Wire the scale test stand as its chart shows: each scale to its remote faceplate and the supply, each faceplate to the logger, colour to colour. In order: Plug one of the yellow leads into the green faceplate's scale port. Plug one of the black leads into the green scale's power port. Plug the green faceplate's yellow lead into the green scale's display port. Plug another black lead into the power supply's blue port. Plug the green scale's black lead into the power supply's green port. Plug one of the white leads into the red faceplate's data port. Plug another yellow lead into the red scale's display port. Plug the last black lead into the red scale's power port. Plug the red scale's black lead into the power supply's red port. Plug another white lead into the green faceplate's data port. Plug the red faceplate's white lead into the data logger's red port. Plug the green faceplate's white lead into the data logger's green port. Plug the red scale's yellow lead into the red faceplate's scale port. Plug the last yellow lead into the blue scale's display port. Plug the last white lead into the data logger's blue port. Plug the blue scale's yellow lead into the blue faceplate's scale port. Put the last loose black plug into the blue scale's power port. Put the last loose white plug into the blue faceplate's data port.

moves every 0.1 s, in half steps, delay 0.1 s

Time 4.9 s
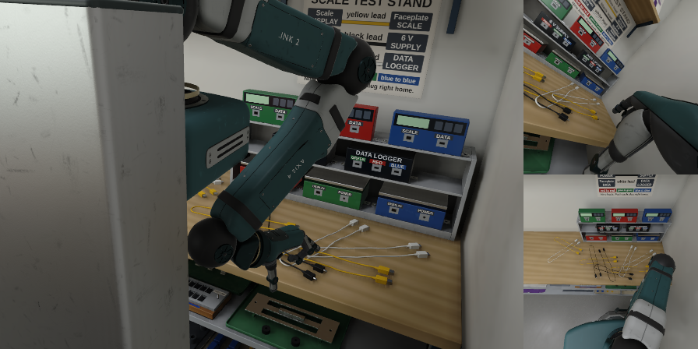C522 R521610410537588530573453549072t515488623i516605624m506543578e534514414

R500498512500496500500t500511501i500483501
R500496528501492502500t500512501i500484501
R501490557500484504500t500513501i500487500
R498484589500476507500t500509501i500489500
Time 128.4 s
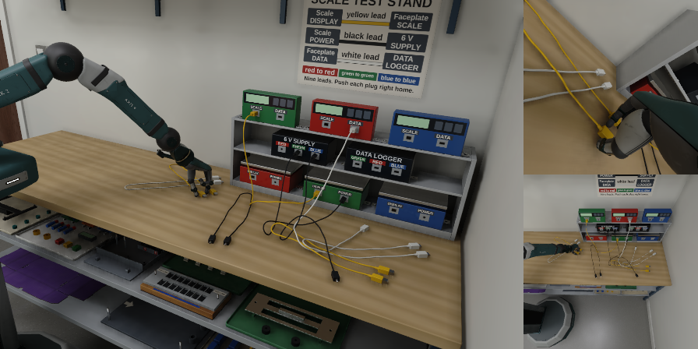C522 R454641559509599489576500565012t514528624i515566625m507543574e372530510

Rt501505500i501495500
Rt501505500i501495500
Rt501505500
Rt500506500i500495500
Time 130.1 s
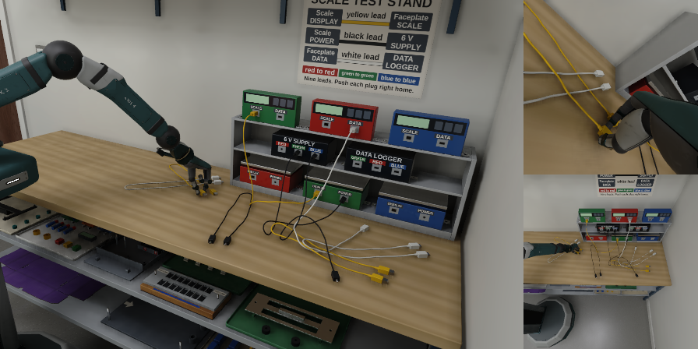C522 R454638559510599488575501566003t515533625i516559625m507544565e371528510

R496474498477472500500t501506498i501495498m500501498
R495484496468458500500m500501501
R494492494463450500500m500500502
R493498492463446503500
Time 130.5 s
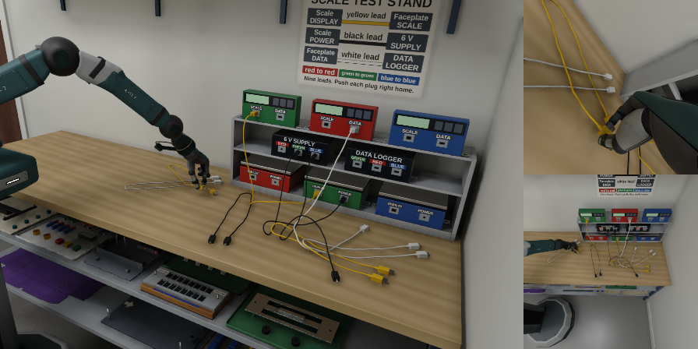C522 R453634557516594470553517583004t515533624i516560625m507545565e370527511

R492500491463444503500
R491500489465442504500
R491500489466440506500
R492500491469440506500
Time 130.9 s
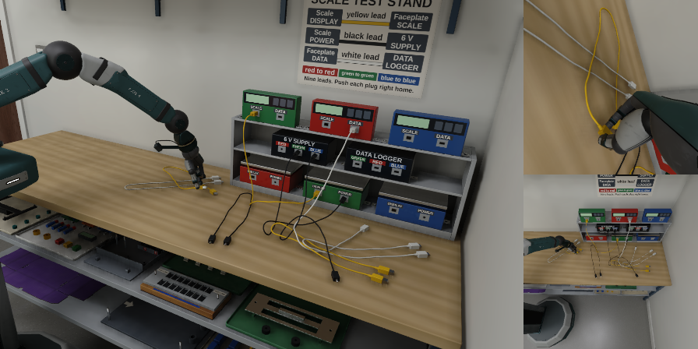C522 R452633555530585456513542590004t515533624i516560625m507544566e371530512

R493498488472440507500i501493499m500500501
R492496486473440509500t501505499i501494499
R492496486474438511500
R494498485477438511500
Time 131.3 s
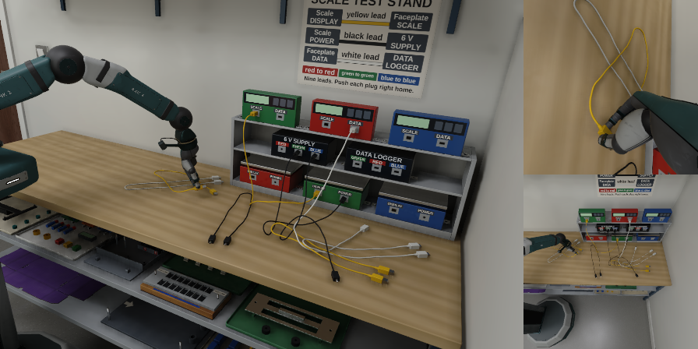C522 R451632552545578457470559575004t515533625i516560626m507544566e372533513

R494498485479438512500t501506499i501493498
R493498483481436515500t500506499i500494498
R495500484484436516500
R495502484487438517500t500506498
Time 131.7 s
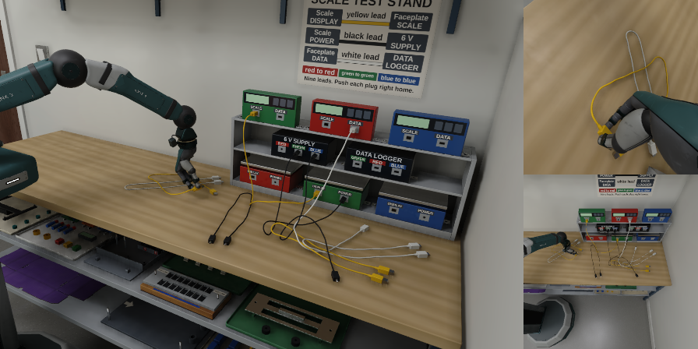C522 R450632550555578471434562543004t515533625i516560626m507544566e373535514

R494502482488440519500t500508498i501493498
R497502483491440521500t501506498i501494498
R498504485494440522500t501507498i501492498m500500499
R496506489496444521500t501508498
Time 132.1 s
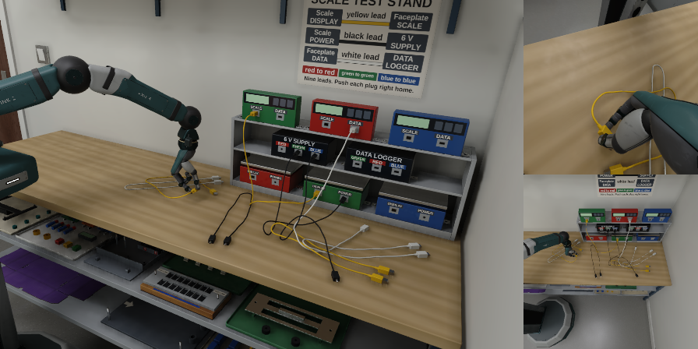C522 R449633547551585490415552503004t515533625i516560626m507544566e376540513

R495510503498456517500t500505498i501494498
R494516517500466512500
R495520531500478507500m500500501
R496520537499488503500t500505499i500496499
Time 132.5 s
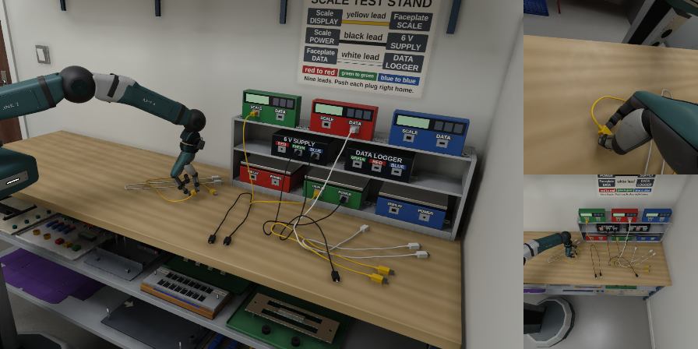C522 R447636550544590502412543479004t515532624i516559625m507544566e377547515

R495516531t500502500i500499500m500500501
R496510521500498500500t500499500i500501500m500500499
Rt500497500i499503500m500500499
R501498502t500495500i499505500
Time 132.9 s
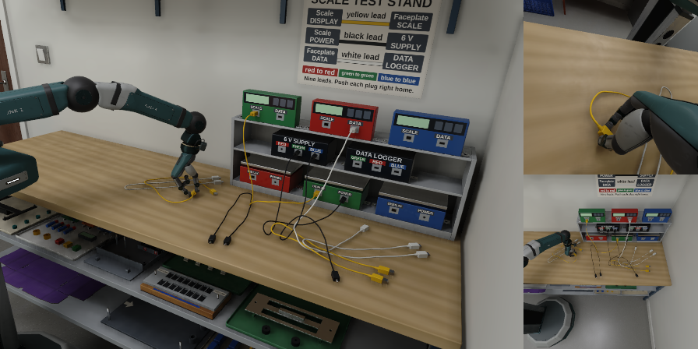C522 R447639555543590503413543477007t514531625i515561626m507544566e377553518

R500498500502500499500t501492500i500509500m500499503
Rt501495500i500506500m500498504
Rm500498504
R502498499500500500500m499499504
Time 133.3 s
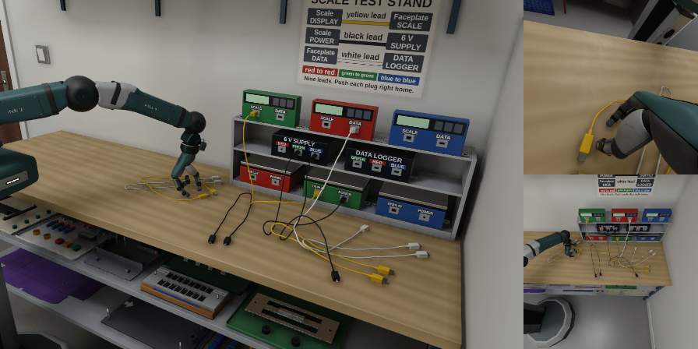C522 R447639555544590504413543477016t515525625i515568626m507542569e377552518

hold
hold
Rm500501502
R500496500i500501500
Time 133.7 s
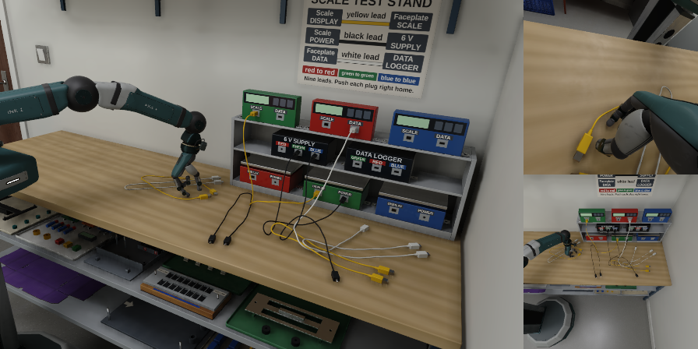C522 R447638555544590504413543477016t515525624i515569626m506542572e377552518

R499484498
R499474498m500501501
R500470500m500501501
R500474500m500501501
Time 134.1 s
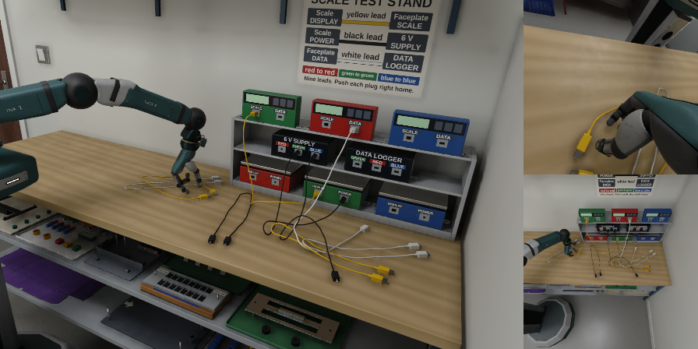C522 R447634555544590504413543477017t515525624i515570626m506543573e376549518

R500484500i500499500
hold
hold
R499500498501508495500
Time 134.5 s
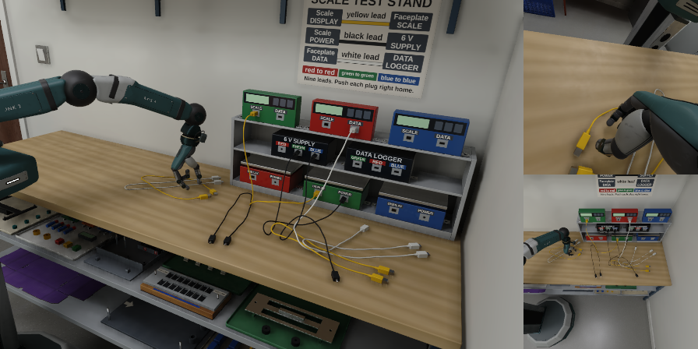C522 R447632555544590504413543477017t515525624i515569626m506543574e376548517

R498500497504518486500
R500496496509532476500
R501496495515544470500
R501496495522554466500
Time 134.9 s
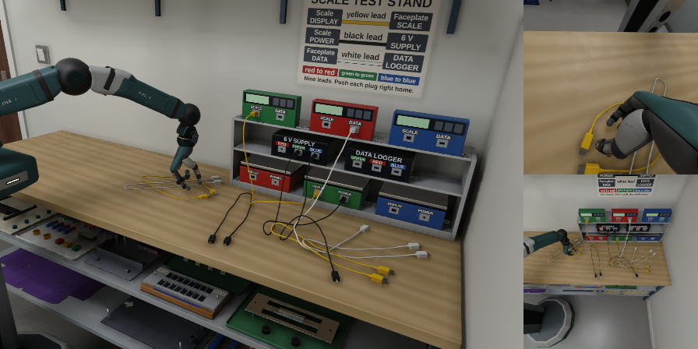C522 R448631554558582498418558500017t515525624i515569626m506544574e373536515

R503496494527558466500
R503496494532560468500
R503496494536558470500
R504494495536554474500
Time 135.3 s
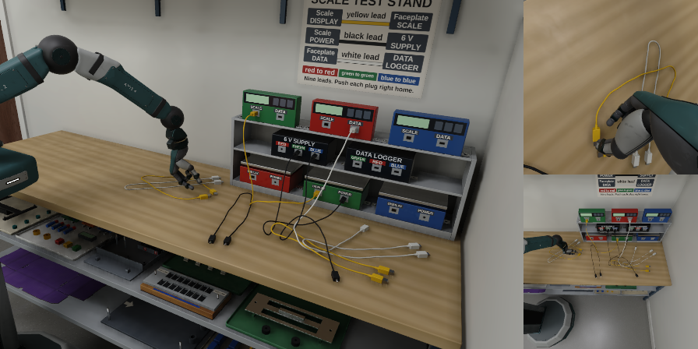C522 R449630552572567485445570546017t515525624i515569626m506544574e367523511

R504494495536548479500
R502496496528534484500
R500498500520522491500
hold
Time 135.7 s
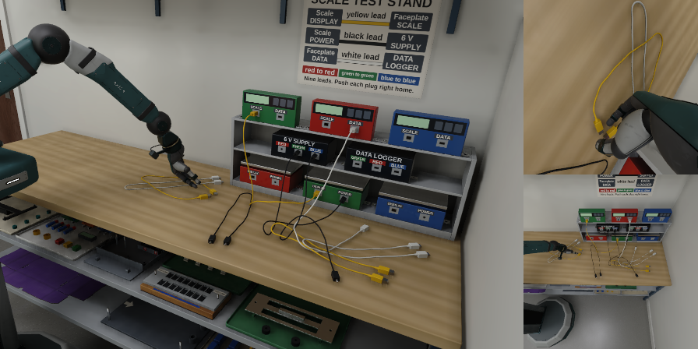C522 R450629551575562478470562572017t515525624i515569626m506544574e365519509

R501500502502502499500
R500500500
hold
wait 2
B497500496
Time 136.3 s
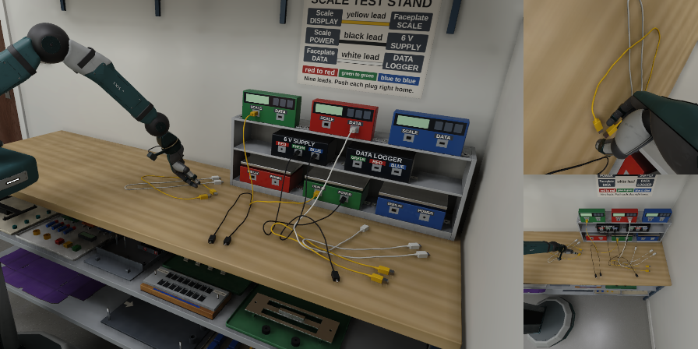C522 R450629551575562478471562573017t515525624i515569626m506544574e365519509

B491500487
B486500479
B488500481
B493500494
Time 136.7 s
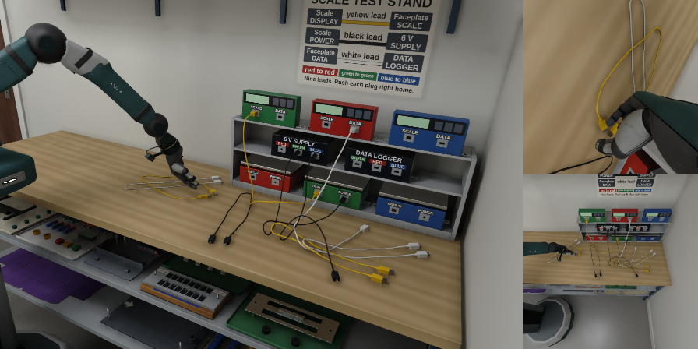C522 R449629546574562474474562574017t515525624i515569626m506544574e362519508

B491500510
B487500519
B489500516
hold
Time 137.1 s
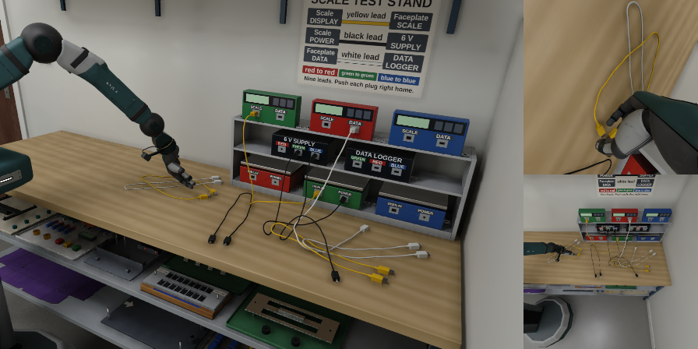C522 R443629553575562476472562574017t515525624i515569626m506544574e357519512

hold
hold
hold
hold
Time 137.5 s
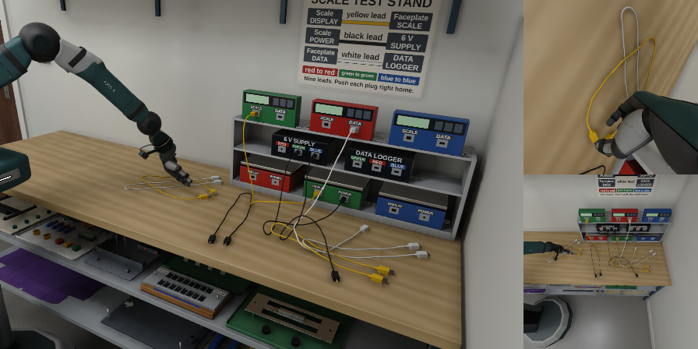C522 R443629554575562477472562573017t515525624i515569626m506544574e357519512

hold
R502500499505512501500t500497500i500502500
R503500498515526503500
R507502496526546506500
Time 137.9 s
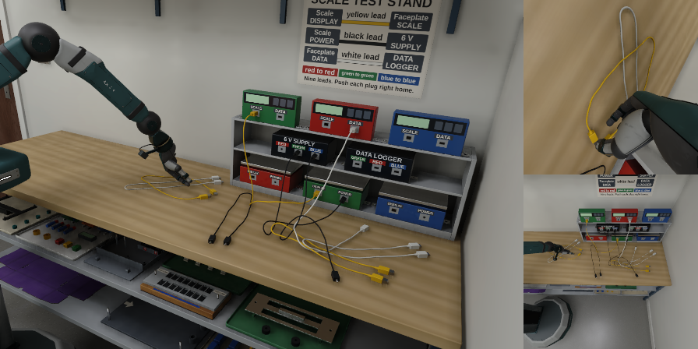C522 R443629553573564475476559577018t515524624i515570626m506544574e357519512

R510504494538562510500
R512502493546574512500
R513502490551576512500
R514502488554578513500
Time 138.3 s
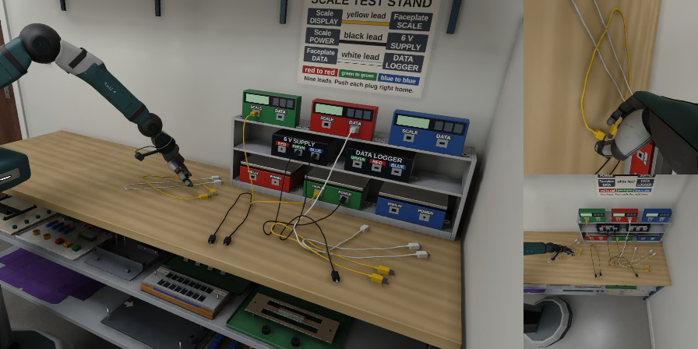C522 R445630552552578465515532594021t515522625i515571626m506544574e359519510

R514504488555576512500
R513504486558576513500
R512504484559574514500
R512504481561572513500
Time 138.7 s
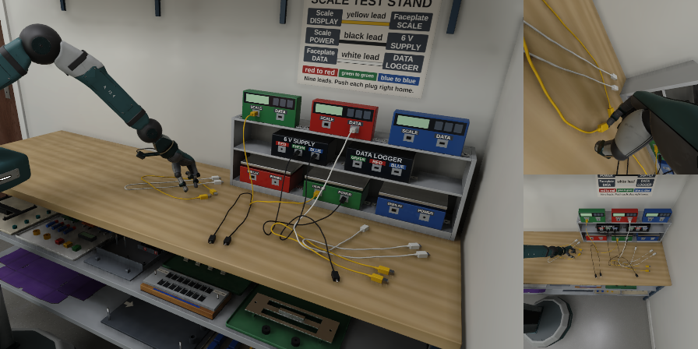C522 R446632549526594480565499576021t515522625i515571626m506544574e361520507

R512506481563570512500
R510508481565568513500
R509508479567566512500
R509508479567564512500
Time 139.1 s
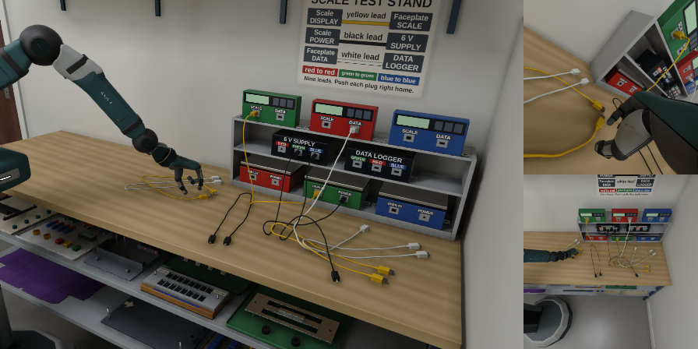C522 R448634547515598517594481527021t515522625i515571626m506544574e363521504

R507510480570562513500
R505512481570558513500
R506512483564550511500
R505508485548536507500
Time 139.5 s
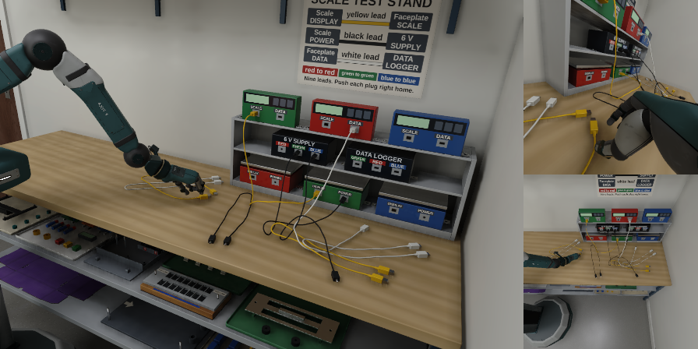C522 R450635544523580556596490475021t515522625i515571626m506544574e366524503

R501506490528522505500
R500502496515510503500
R501502497505504501500
hold
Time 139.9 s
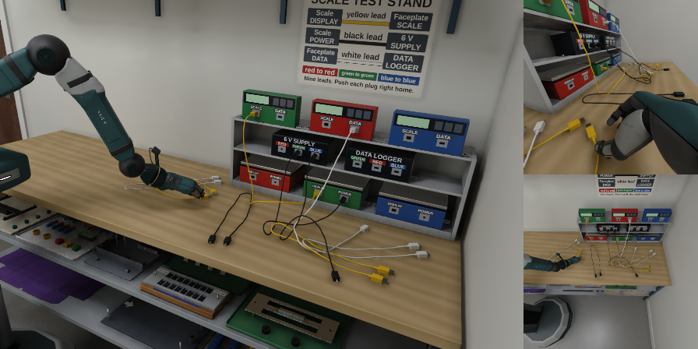C522 R451636543529569567592500460021t515522625i515571626m506544574e367526502

R500500500500500500500
hold
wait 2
R503502505505502497500
R506504510512504493500
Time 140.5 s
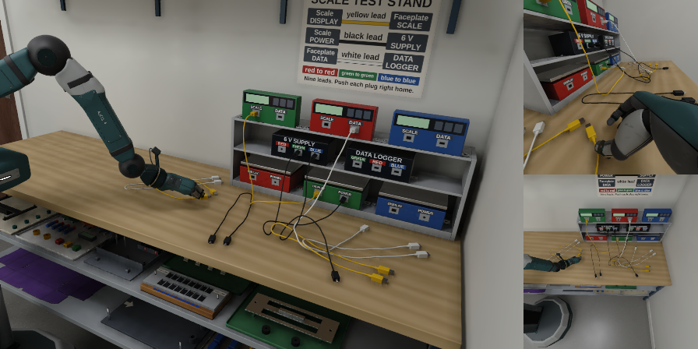C522 R451636543530568567591500460021t515522625i515571626m506544574e367526503

R513510518522506490500
R516514523527508487500
R514520524525506488500
R512520521520504491500
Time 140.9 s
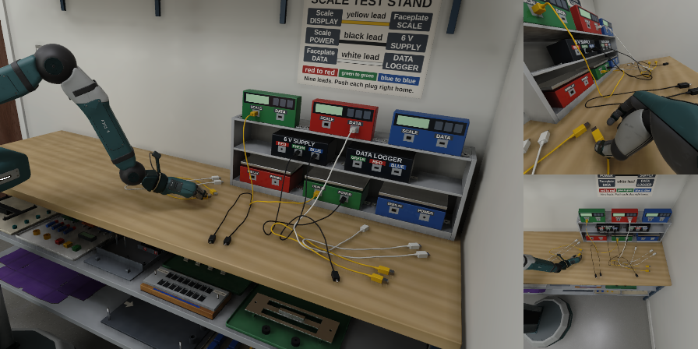C522 R454638548538554575589500455021t515522625i515571626m506544574e371535506

R509518516513502495500
R506514510
R504510507
R502506503
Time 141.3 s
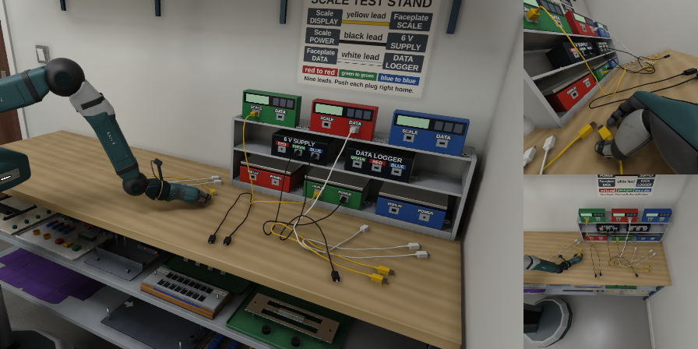C522 R456641551540547579589500454021t515522625i515571626m506544574e373540507

hold
hold
R500500500t500506500i500494500
hold
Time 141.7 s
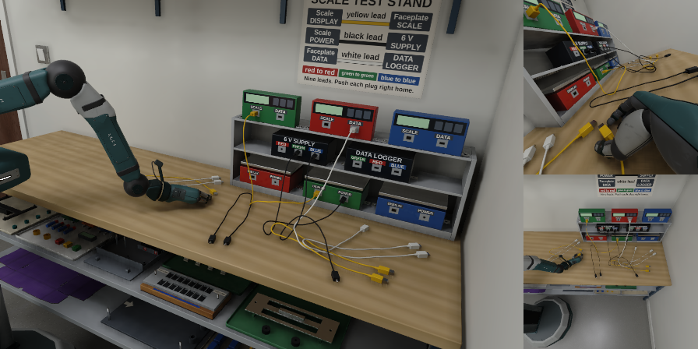C522 R456642552540547579589500454020t515522625i515570626m506544574e373541507

Rt500506500i500494500
Rt500505500i500493500
Rt499505500i500494500
Ri500493500
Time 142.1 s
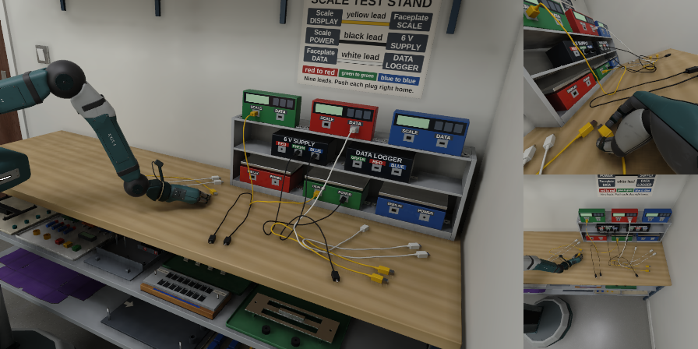C522 R456642552540547579589500454009t516529625i515563626m506544574e373541507

Rt499501499i500497499
Rt500505499i501493498m500500499
Rt501509497i502490496m500500497
Rt500508498i501493498
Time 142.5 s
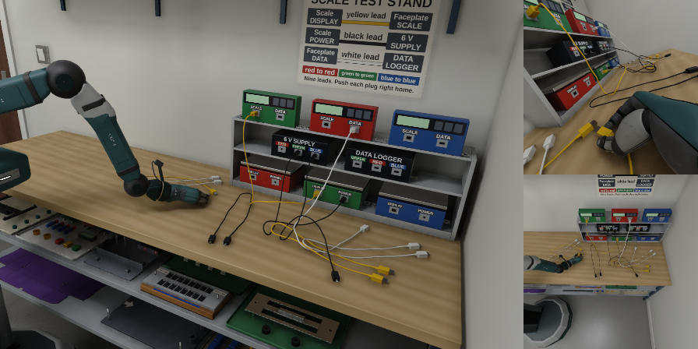C522 R456642552540547579589500454006t515530624i516559625m506544573e373541507

Rm500500497
Rm500500497
Rm500500497
Rm500500497
hold
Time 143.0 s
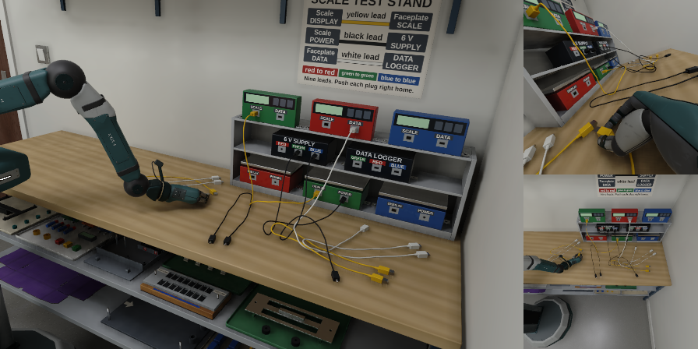C522 R456642552540547579589500454006t515531624i516559626m507544568e373541507

R500498500t501506499m500500497
R500490500
R502480499
R508468498
R521458497497500499500
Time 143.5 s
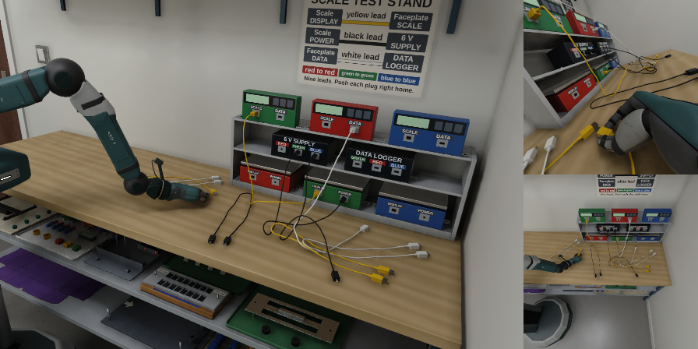C522 R456639551540547579589500454006t515531624i516559626m507544566e372538507

R541460495496502500500
R560466495494502501500
R576476500492502502500
R586482505492502502500t501507498i501493498m500501499
